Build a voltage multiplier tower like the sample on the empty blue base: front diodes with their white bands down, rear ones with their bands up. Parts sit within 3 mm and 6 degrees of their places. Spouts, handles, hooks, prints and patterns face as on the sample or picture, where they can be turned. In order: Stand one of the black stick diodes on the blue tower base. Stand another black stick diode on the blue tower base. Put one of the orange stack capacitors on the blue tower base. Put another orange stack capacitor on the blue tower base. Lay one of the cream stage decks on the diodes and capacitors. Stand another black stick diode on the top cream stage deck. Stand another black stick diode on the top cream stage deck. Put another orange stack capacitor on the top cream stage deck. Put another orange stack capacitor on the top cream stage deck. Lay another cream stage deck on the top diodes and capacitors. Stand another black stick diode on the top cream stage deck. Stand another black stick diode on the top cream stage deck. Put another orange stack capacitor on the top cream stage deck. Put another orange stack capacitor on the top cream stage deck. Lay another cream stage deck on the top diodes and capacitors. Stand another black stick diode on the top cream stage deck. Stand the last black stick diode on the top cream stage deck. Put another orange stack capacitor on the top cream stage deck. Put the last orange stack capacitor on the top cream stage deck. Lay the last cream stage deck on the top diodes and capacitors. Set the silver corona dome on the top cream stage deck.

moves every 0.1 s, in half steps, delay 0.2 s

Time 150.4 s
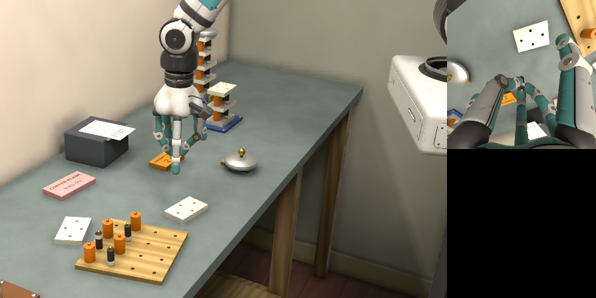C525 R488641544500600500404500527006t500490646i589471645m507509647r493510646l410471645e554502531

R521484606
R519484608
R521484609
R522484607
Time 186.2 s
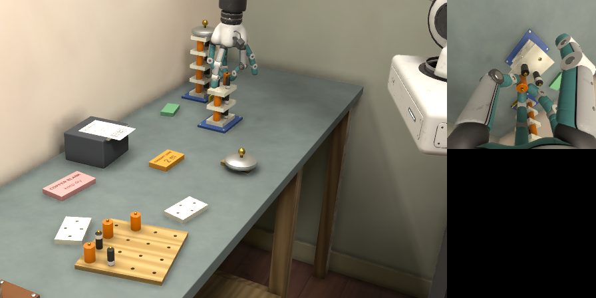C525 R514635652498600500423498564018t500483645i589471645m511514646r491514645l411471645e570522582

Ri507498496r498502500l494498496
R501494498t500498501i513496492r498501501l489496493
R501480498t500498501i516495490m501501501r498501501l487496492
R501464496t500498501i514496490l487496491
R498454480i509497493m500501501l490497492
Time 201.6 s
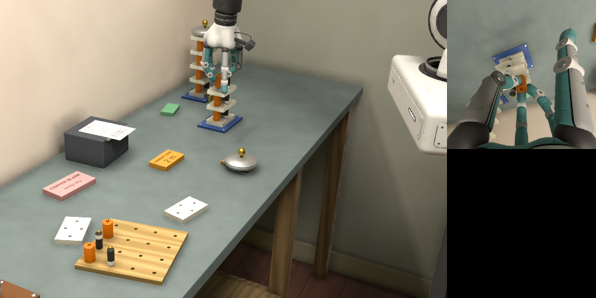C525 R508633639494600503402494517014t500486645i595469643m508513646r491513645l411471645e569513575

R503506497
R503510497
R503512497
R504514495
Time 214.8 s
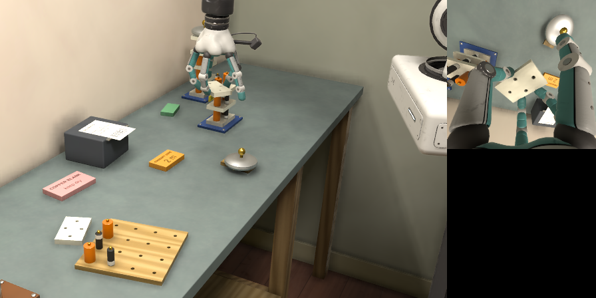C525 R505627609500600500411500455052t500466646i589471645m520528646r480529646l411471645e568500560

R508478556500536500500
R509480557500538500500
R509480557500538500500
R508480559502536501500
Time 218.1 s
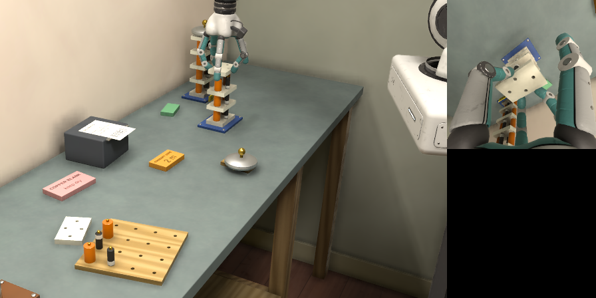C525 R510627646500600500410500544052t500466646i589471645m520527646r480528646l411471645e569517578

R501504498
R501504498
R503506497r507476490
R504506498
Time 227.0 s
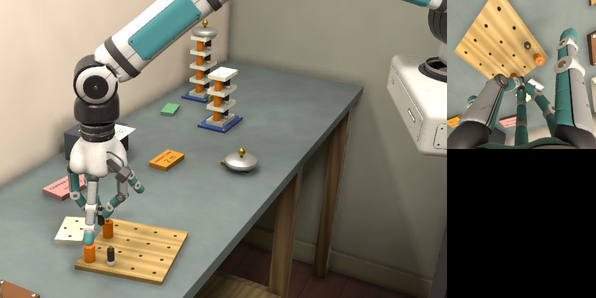C525 R457646486499600500405499532007t500489646i596469643m506509646r493510646l403469642e540525503

R530468598
R533476601
R533480601
R532484602
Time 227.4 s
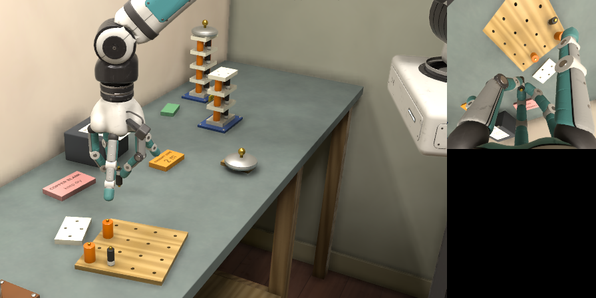C525 R463636505499600500405500532007t500490646i597469642m507509646r493510646l402468641e545512512

R533484604
R533484604
R532486602
R532486602
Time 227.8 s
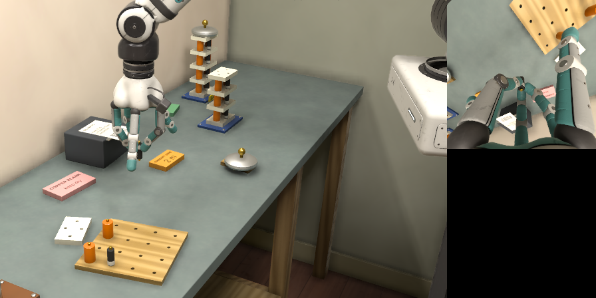C525 R470632527500600500405500532007t500490646i597469642m507509646r493510646l402468641e550505523

R533484601
R533484601
R533486601
R532486602
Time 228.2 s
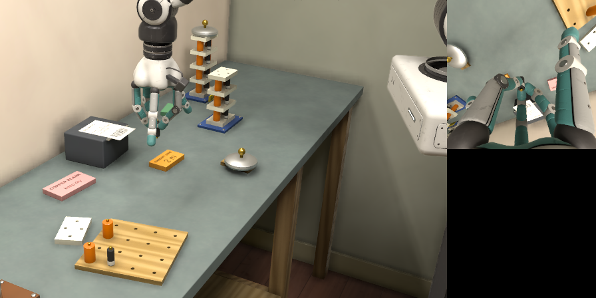C525 R476629550500600500405500532006t500490646i597469642m507509646r493510646l402468641e554501533

R532484602
R533484601m485480482
R533484601
R533486601
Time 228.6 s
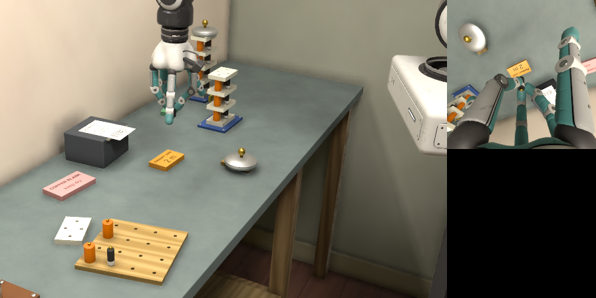C525 R483626572500600500405500532006t500490646i597469642m507509646r493510646l402468641e558500543

R533486601
R533486601
R533484601
R530484601
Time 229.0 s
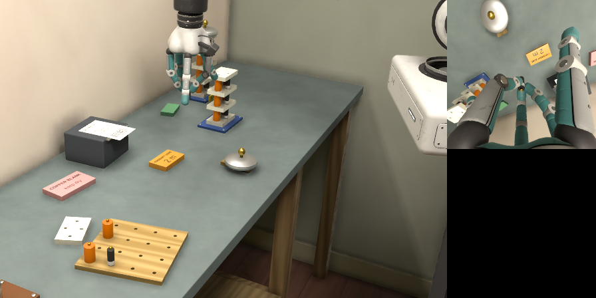C525 R490623594500600500405500532006t500490646i597469642m506509646r493510646l402468641e562501553

R531486599
R531486599
R533486601
R533486601
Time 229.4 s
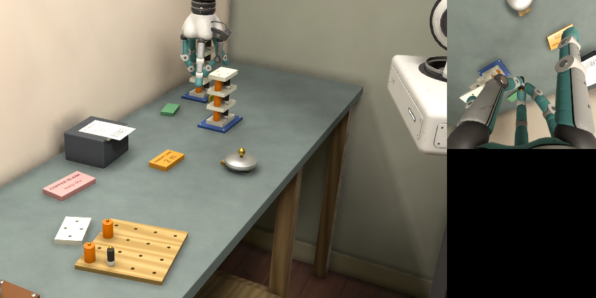C525 R497620616500600500405500532006t500490646i597469642m506509646r493510646l402468641e565504562

R531488594
R527492583
R521496562
R514504536
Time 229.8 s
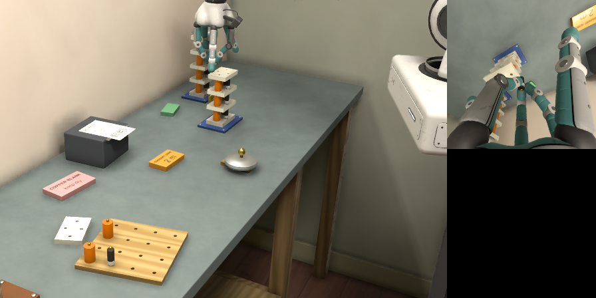C525 R504618638500600500405500532006t500490646i597469642m506509646r493510646l402468641e568511572

R507506514t499525481r515478481
hold
R503498500
hold
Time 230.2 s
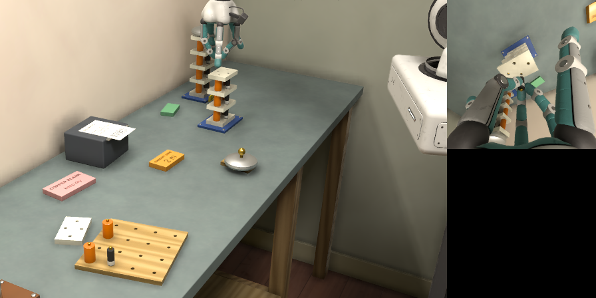C525 R507619647500600500405500532006t500490646i597469642m506509646r493510646l402468641e569516577

hold
hold
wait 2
R501502496
R500508494498500499500
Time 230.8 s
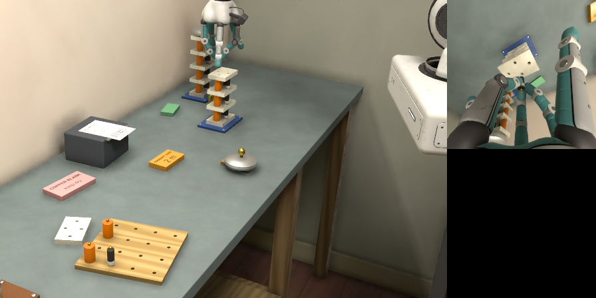C525 R507619648500600500405500532006t500489646i597469642m506509646r493510646l402468641e569516577

R501510496
R503510497
R503508497
R503506497
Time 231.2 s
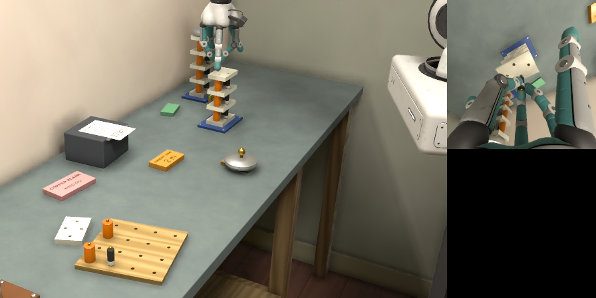C525 R507621647501600499405501532006t500489646i597469642m506509646r493510646l402468641e569517577

R501504498
R501504498
R503506497
R503508497
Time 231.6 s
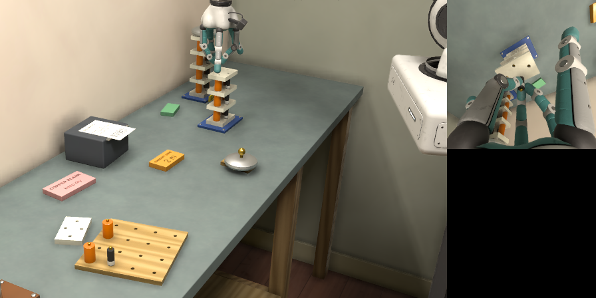C525 R507623647500600499405501532006t500489646i597469642m506509646r493510646l402468641e568518578

R503510497
R503512497
R504512495
R504514495
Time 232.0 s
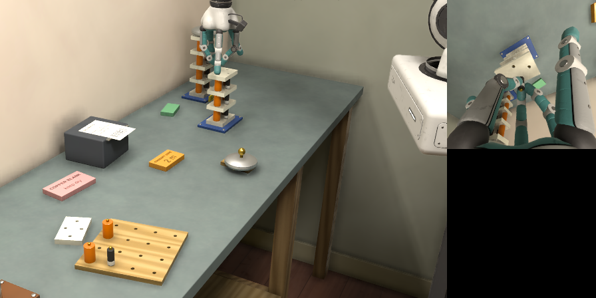C525 R507624647500600500405500532006t500489646i597469642m506509646r493510646l402468641e568518578

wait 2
R503506497t499525482r516479482
R501498498t499519487m489485488r512484487l499500499
R501498498t500507496i501500500m496495496r504494496
Rt500500499m500501500r499500500l499500500
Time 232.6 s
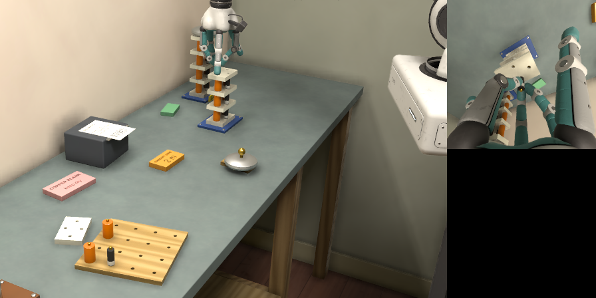C525 R507624647500600500405500532006t500489646i597469642m506509646r493510646l402468641e568518578

Rt500500499
Rt500500499r500501500
Rt500500499i499500501m500500499
Rt500498500i500500501m502502500r499502500
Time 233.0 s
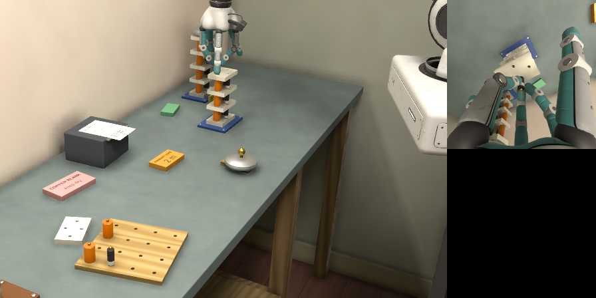C525 R507623647501600499405501532010t500487646i598469641m507510646r491511647l403469642e568518578

Rt500495500i505498496m503505500r497504499l494498496
Rt500494501i510497492m504505501r497505500l490497493
Rt500497501i508497494m502503501r498503501l489496491
R503494497i508497494l492497493
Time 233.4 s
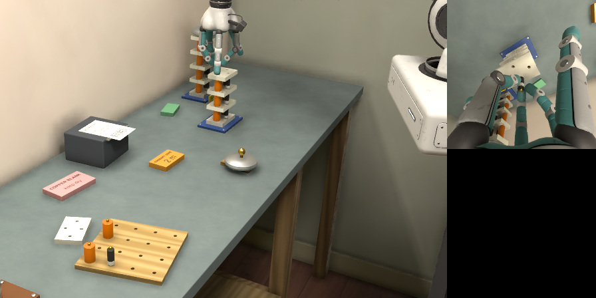C525 R507624647501600499405501532017t500483646i599468641m509513646r490513646l399467639e568518578

R503480497i510496491l493498494
R501466496i507498494l496499497
R497462482i506498494l496499496
R492468462i504499496
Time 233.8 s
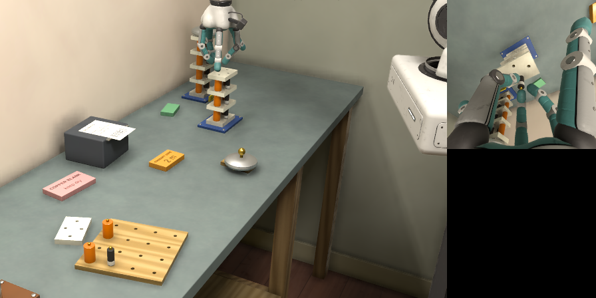C525 R507621647500600499405501532022t500482647i608465634m511515647r489516647l390464632e568517578

R486484433i504499496l498499498
R481496408i502499498
R478506395
R478512393500498500500
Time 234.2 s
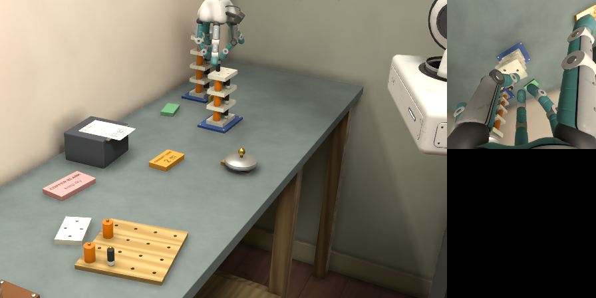C525 R504617637500600499405501532022t500482647i609465632m511515647r489516647l387463629e569511573

R476516391i504499496
R475516393
R477516394
R478516393
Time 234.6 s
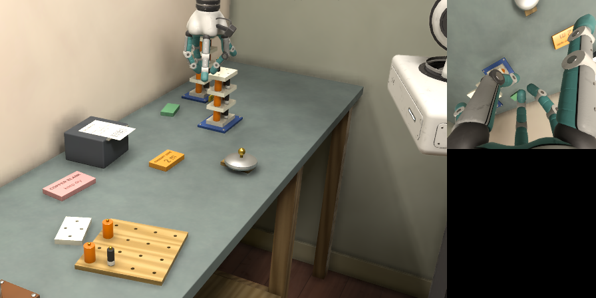C525 R499620613501600500405501531022t500482647i609464632m511515647r489516647l387463629e567503562

R478516393499498502500
R477518394
R477518394
R477518394
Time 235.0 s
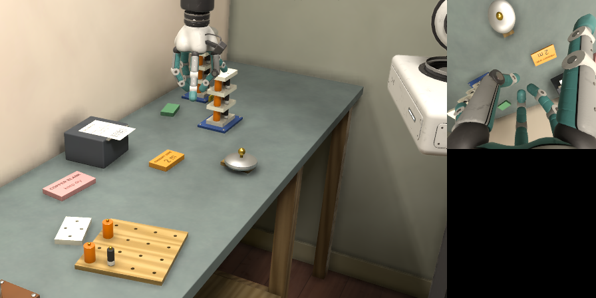C525 R493624590500600500405500530022t500482647i609465632m511515647r489516647l387463629e564499552

R477518394500498500500
R477518394
R477516394
R478518395
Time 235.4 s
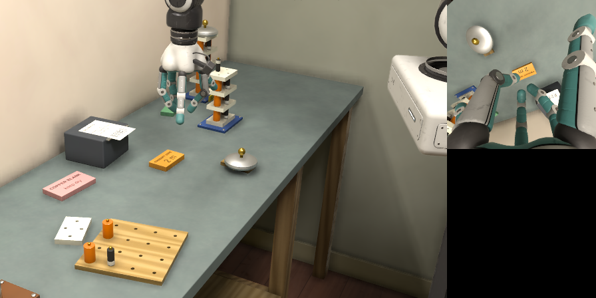C525 R487628567501600500404500530022t500482647i609465632m511515647r489516647l387463629e560498542

R478518395
R477518394
R477518394499498502500
R477518397
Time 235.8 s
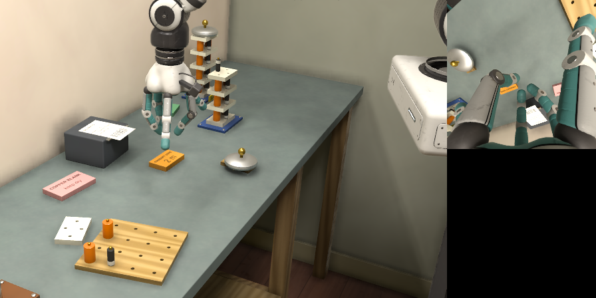C525 R481633544501600500404500530022t500482647i609465632m511515647r489516647l387463629e555500532

R477516397
R477516397
R478518395
R478518395500498500500
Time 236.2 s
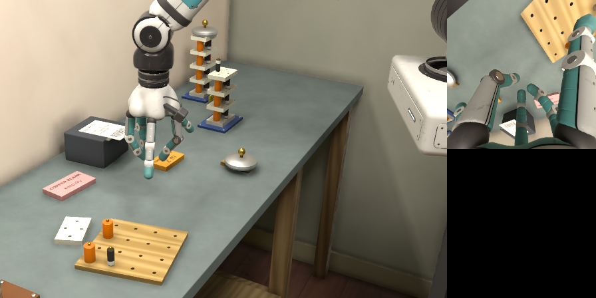C525 R476637521500600500404500529022t500482647i609465632m511515647r489516647l387463629e551504521

R477518397
R477518397
R477518397
R477518397499498502500
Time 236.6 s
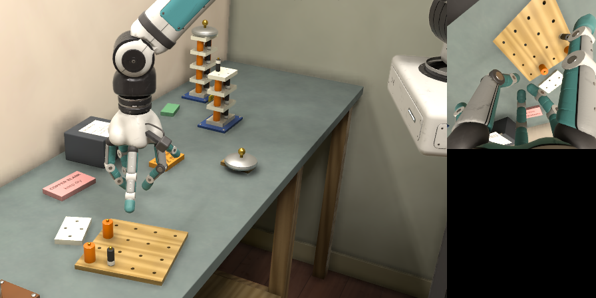C525 R470641498501600501404500528022t500482647i609465632m511515647r489516647l387463629e546510510

R479520404
R481520416
R488518446
R495516472
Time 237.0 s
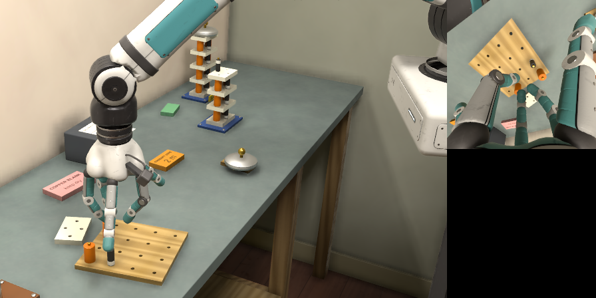C525 R465646476501600501404500527022t500482647i609465632m511515647r489516647l387463629e543520498

R499508492
R501502498
hold
hold
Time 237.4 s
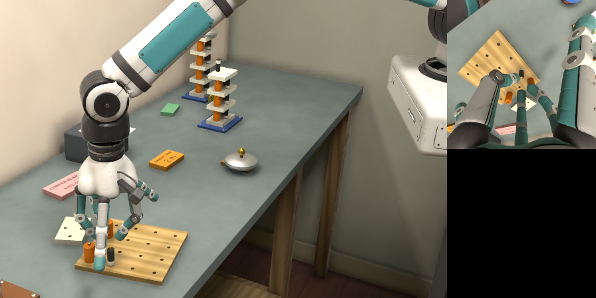C525 R463649470500600501404500527022t500482647i609465632m511515647r489516647l387463629e542526494

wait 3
R503496505
hold
hold
R502498501
hold
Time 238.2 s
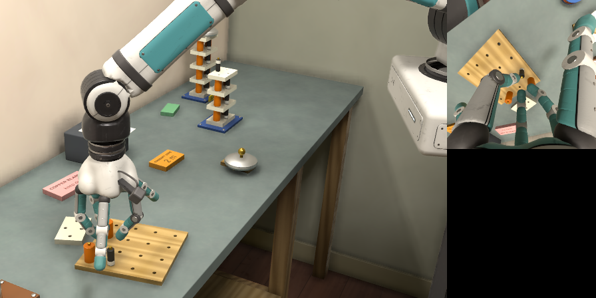C525 R463649470500600500404500527022t500482647i609465632m511515647r489516647l387463629e542526494

R502504501
R503514503
R503526503
R502534501
R502536501
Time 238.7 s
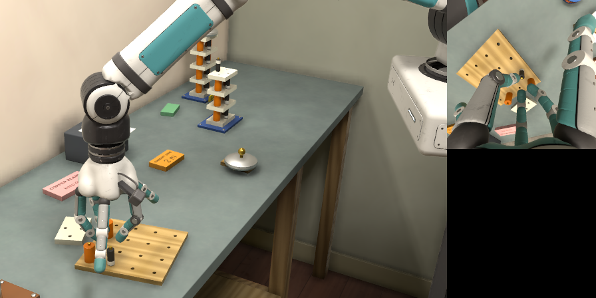C525 R463651470500600500404500527022t500482647i609465632m511515647r489516647l387463629e541527494

R502528501
R502516501
hold
hold
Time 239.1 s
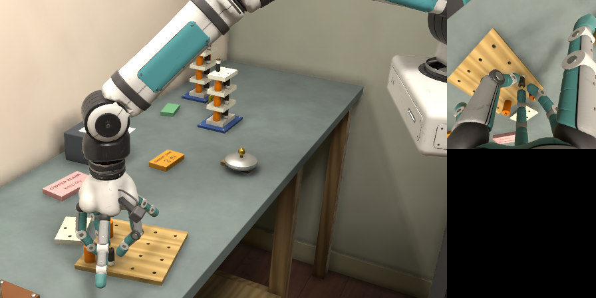C525 R463658470500600500404500527022t500482647i609465632m511515647r489516647l387463629e540532494

Rt500502500m499498500r501498500
Rt500505500m497496500r503495500
Rt500505500m497495500r504495500
Rt500506500m497495500r504495500
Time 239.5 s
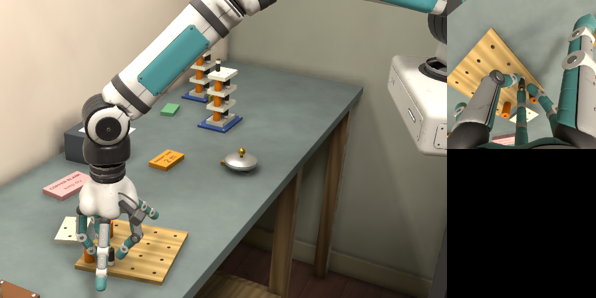C525 R463659470500600500404500527020t500483647i609465632m510515647r489515647l387463629e539533494

Rt500506499m497495499r504495499
Rt500501499m499499499r504494499
Rt500510494i502499498m494492494r506492494l502501502
Rt500521486i499500500m488484488r512484487l504501504
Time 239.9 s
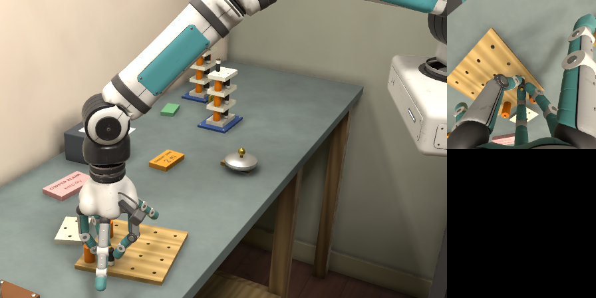C525 R463659470500600500404500527010t500487648i609465632m508511648r492510648l387463629e539533494

Rt500524483i496501503m487482486r513483485l506502505
R503484503t500521486i495502504m489485488r511485488l506502505
R503470505i496501503l506502505
R508466525i498501501l506502505
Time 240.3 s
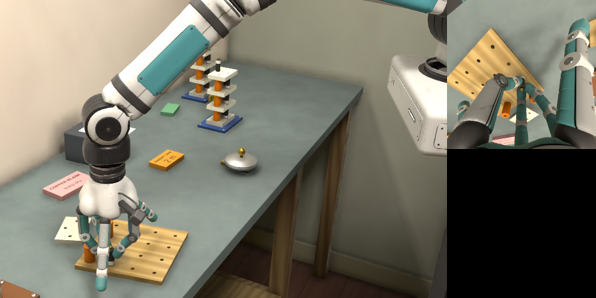C525 R463659470500600500404500527007t500489646i604466637m507510646r494509647l392465633e539533494

R516472550l506502505
R521474575498502499500i501500499l506502504
R527472593l503501502
R532472602500502500500
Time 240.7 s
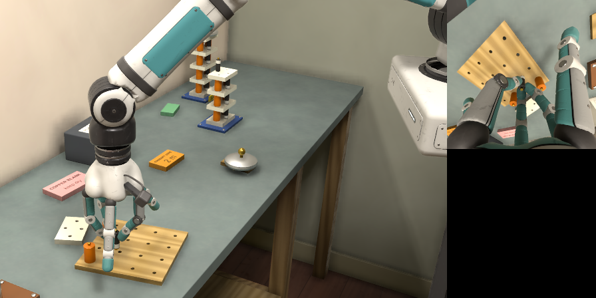C525 R465653477500600500404500527007t500489646i597469642m507510646r493509647l398467639e541526497

R532472602500504500500l503501502
R530474604
R532474605501502498500
R532474605502502501500
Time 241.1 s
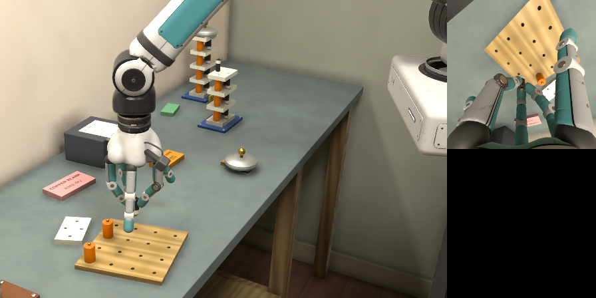C525 R471647499500600499405500530007t500489646i596469643m507510646r493509647l402468641e544515507

R530474604502504501500
R530474604
R530474604501502498500t500521486m489484488r512484487
R530474604501502498500
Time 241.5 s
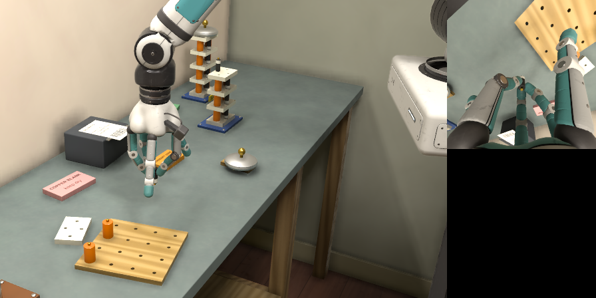C525 R478642521500600500405500532007t500489646i596469643m507510646r493509647l404469642e549507519

R532474602500504500500t500523484m488483487r512483486
R530474604i504499497
R532474605501502498500
R530474604501502498500
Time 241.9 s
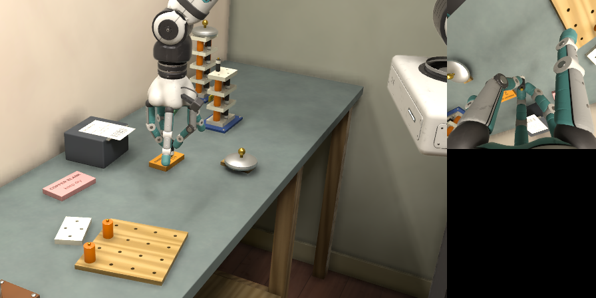C525 R485637544500600499406500534006t500489646i596469643m507509646r494509647l404469642e554501530

R532476602500504500500t500525482m487481485r514481484
R532474602
R532474602501502498500
R530476604501502498500
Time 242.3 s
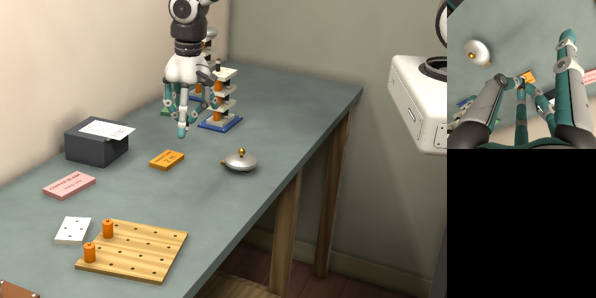C525 R491631566500600499407500536006t500489646i595470643m507509646r494509647l404469642e559498540

R530476604500504500500
R532474602
R530474601503502500500
R530474601503502500500
